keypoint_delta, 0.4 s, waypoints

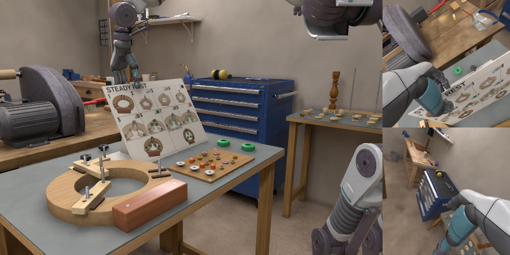R 533 -200 1516, 0 100 0, -5 0 100, 119, tips 21 -14 152, 30 130 154, 6 130 155. L -218 121 1109, 38 88 -29, 69 -48 -55, 33, tips 22 -31 153, 34 -84 154, 9 -84 155. Base. Camera 373, 0 24 97, 100 0 0

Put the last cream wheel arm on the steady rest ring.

R500500500 L500501500492504506507494494t499494500i500506500m500506500 B500500500
